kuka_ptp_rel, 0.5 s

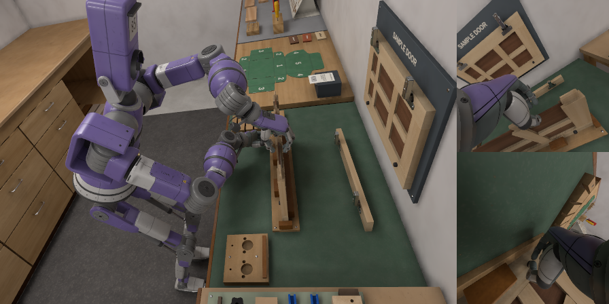R joints 79 9 -87 92 -7 -51 -35, 549 157 42, 98 -1 -22, -9 89 -44, 0, tips 17 35 107, 19 54 108, 7 43 74, -10 40 66. L joints 132 0 -90 79 63 -87 83, 574 -121 264, 4 0 -100, -100 -6 -4, 22, tips 15 -28 124, 24 -65 125, 7 -65 125, -10 -40 66. Torso joints 389. Base. Camera 592 -816 908, -18 72 -67, 98 7 -19

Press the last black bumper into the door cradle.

R: PTP_REL {A1 0.89, A2 -0.91, A3 -2.85, A4 -0.95, A5 -3.06, A6 -1.93, A7 -3.59}
R: GRIP(0.4)
R: SET_thumb({thumb_x 0.0, thumb_y 5.0, thumb_z -0.3})
R: SET_index({index_x -0.1, index_y -1.2, index_z -0.4})
L: GRIP(21.6)
